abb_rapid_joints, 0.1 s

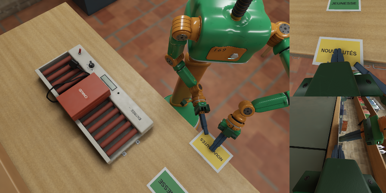R joints -12 2 -47 70 -126 -50 40, 368 -11 -8, 99 14 0, 0 0 100, 1. L joints 79 27 -117 102 -155 41 -103, 442 12 7, 55 -37 -75, -57 -82 -1, 0. Torso joints 862. Camera 636 -312 892, -43 1 -90, -5 100 4
T_ROB_R: MoveAbsJ [-11.8,2.0,-47.2,69.7,-126.3,-50.2,39.7], vmax, fine, tool0;
T_ROB_R: g_MoveTo 0.7;
T_ROB_L: MoveAbsJ [79.0,27.2,-116.6,101.5,-154.8,41.4,-102.8], vmax, fine, tool0;
T_ROB_L: g_MoveTo 0.0;
Set_torso [861.6];

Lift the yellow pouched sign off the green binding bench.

T_ROB_R: MoveAbsJ [-11.8,2.0,-47.3,69.7,-126.3,-50.2,39.6], vmax, fine, tool0;
T_ROB_R: g_MoveTo 23.7;
T_ROB_L: MoveAbsJ [79.0,27.2,-116.6,101.5,-154.7,41.4,-102.8], vmax, fine, tool0;
T_ROB_L: g_MoveTo 5.0;
